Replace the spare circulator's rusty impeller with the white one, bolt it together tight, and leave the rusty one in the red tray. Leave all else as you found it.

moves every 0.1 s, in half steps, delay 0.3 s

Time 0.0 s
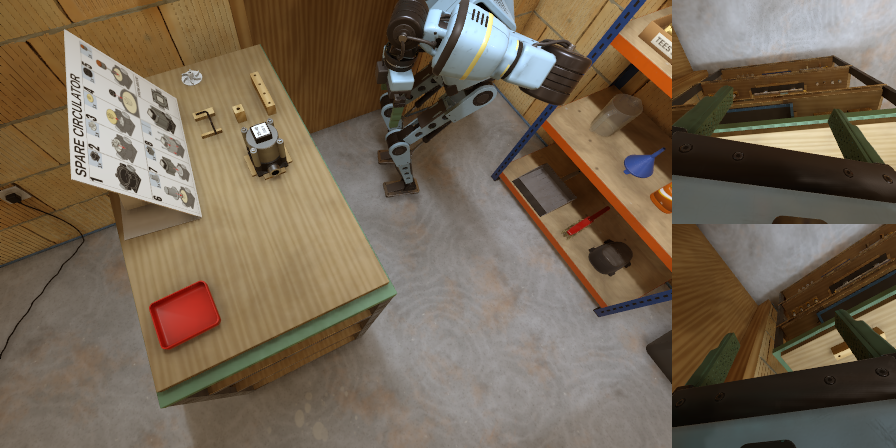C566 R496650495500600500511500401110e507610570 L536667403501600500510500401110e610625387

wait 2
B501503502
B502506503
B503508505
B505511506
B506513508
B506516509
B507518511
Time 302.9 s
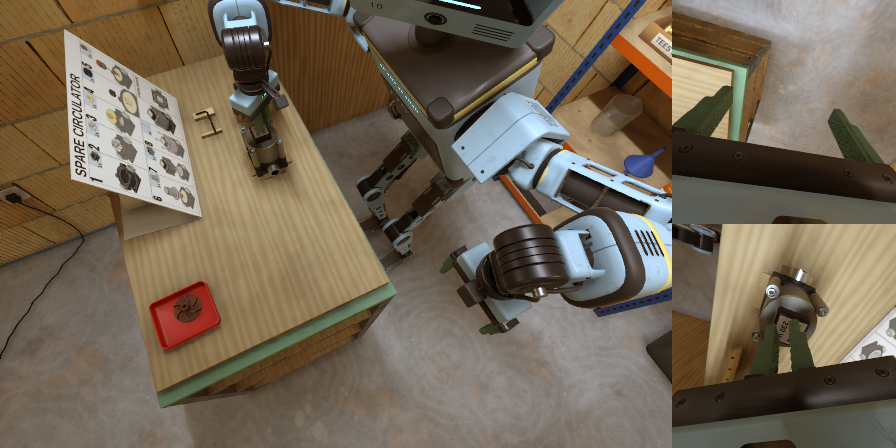C566 R457669388500600500468500405013e451626464 L561657282501600500546500411110e636616294

R461506513500394500500e495518509
R469506512500394500500e498514508
R479514508500394500500e497516503
R488512505500394500500
R496510501500396500500
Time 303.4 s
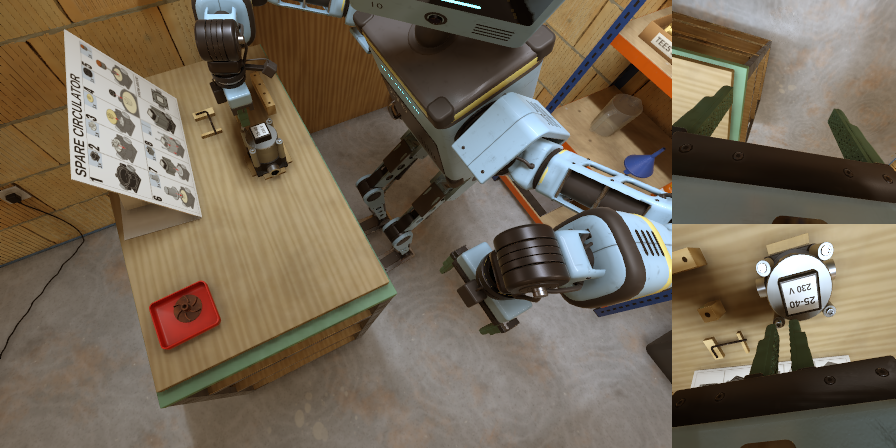C566 R446670392500600500559500420013e450631467 L561657282501600500546500411110e636616294

R498508499500428500500
R500504500500470500500
hold
hold
R502508499
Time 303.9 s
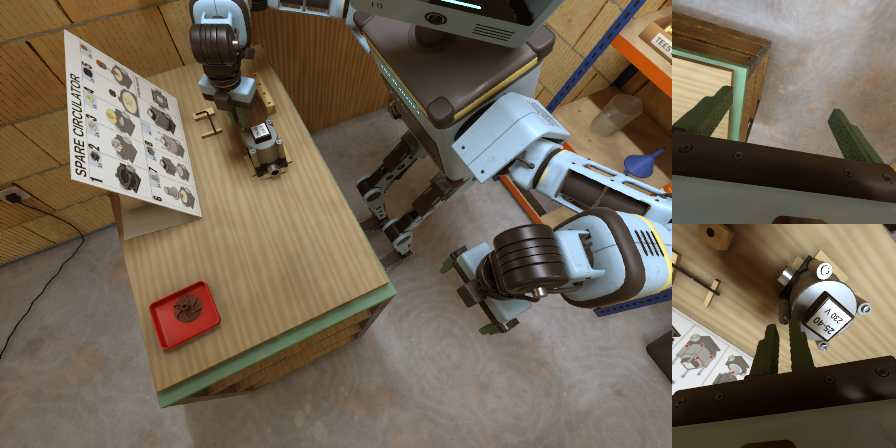C566 R444672392500600500598500478013e449634468 L561657282501600500546500411110e636616294

R502518499
R501522498
R500518500
R502514501
R502508501500508500487
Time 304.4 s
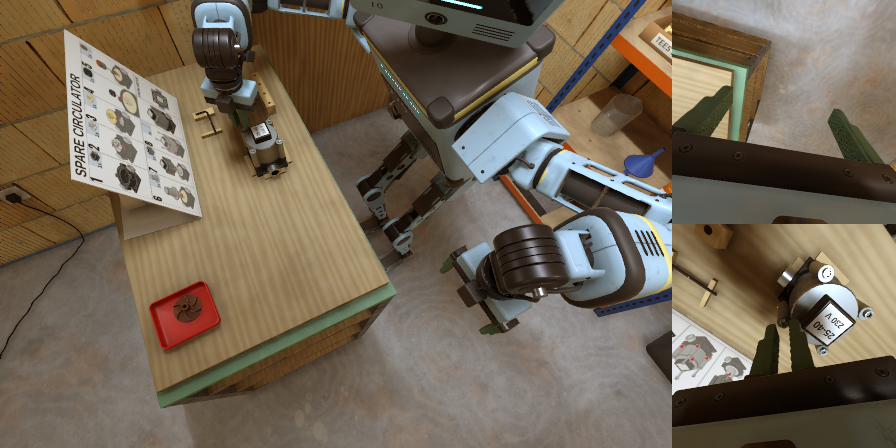C566 R445675392500600500598500478013e449636468 L561657282501600500546500411110e636616294

R500504500502546501500
R500500500502590501500e501492502
R501502498500610500500
R501502498500614500500
R501502498500614500500e501490502
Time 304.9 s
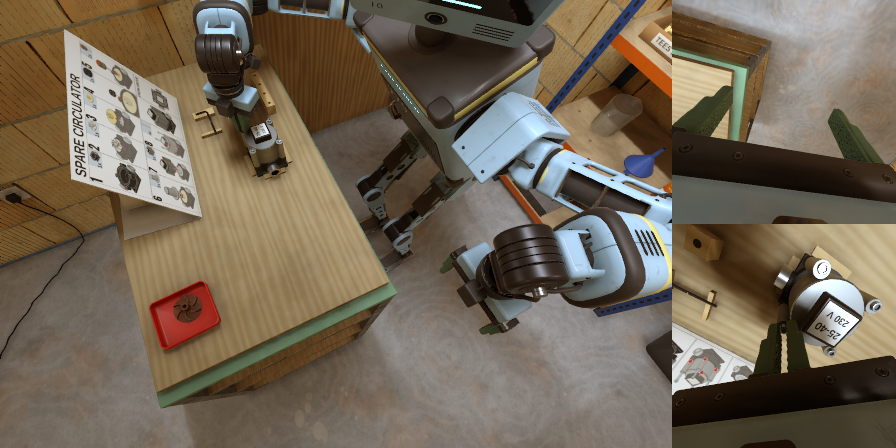C566 R445677392500600500579500438007e449636468 L561657282501600500546500411110e636616294

R501502498499616502500
R502502499499616502500
R502502499500606500500
R503502497500566500500
R501502496500524500500
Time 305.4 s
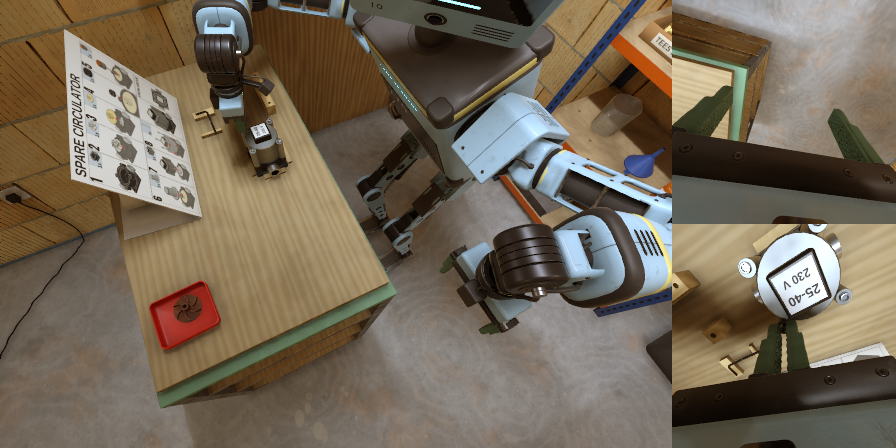C566 R445677392500600500495500400007e449634469 L561657282501600500546500411110e636616294

hold
hold
R502502499498544499500
R502502501498590499500e502488507
R502502501500608500500
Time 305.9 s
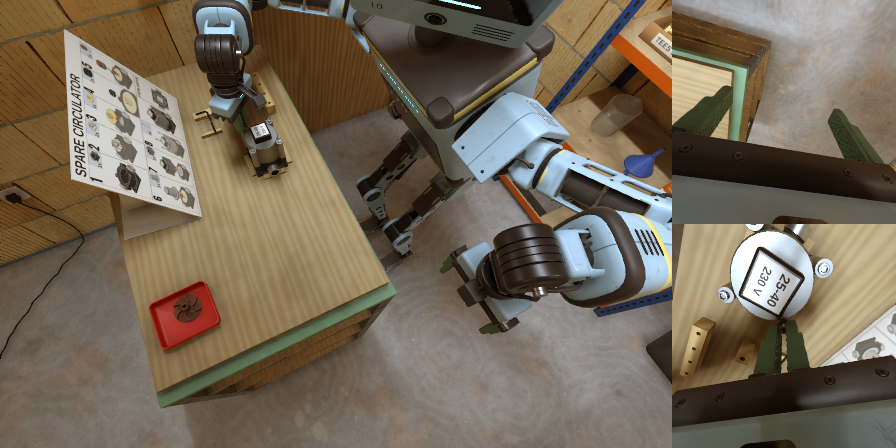C566 R445677392500600501465501406007e449634468 L561657282501600500546500411110e636616294

R502502501500610500500
R502502501500612500500
R502502501500612500500
R502502501500610500500e501488502
R502502499500610500500
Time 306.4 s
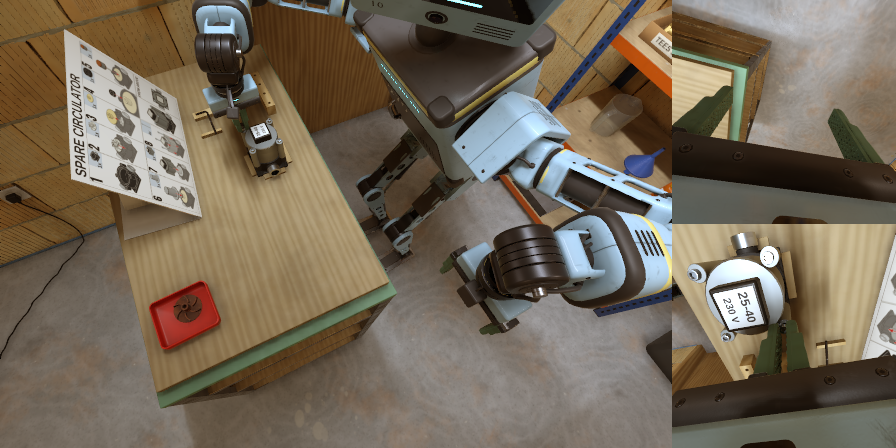C566 R445677392500600500401500483007e450631469 L561657282501600500546500411110e636616294

R502502499500610500500
R502502499500612500500
R502502499500612500500e504482499
R502502499500610500500
R502502499500610500500
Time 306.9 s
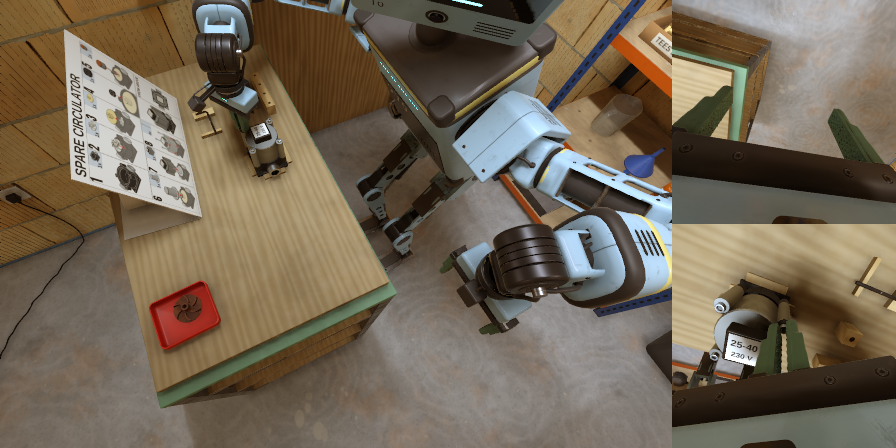C566 R445677392500600500427500569007e450629470 L561657282501600500546500411110e636616294

R502502499500610500500
R502502499500610500500
R502502499500610500500
R501502498501612498500e504484493
R501502498501612498500
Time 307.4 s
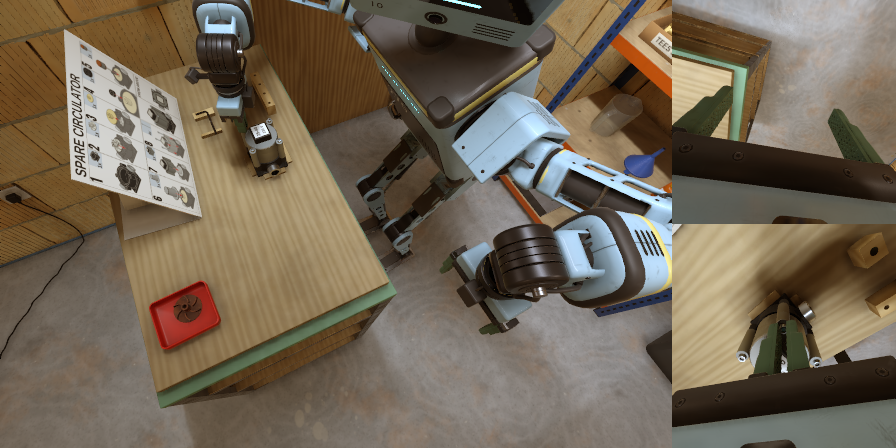C566 R445677392499600499521501598007e451625470 L561657282501600500546500411110e636616294

R501502498500610500500
R501502498500594500510
R499502502500516500506
R496500507500430500500
R494500505500388500500e497510503
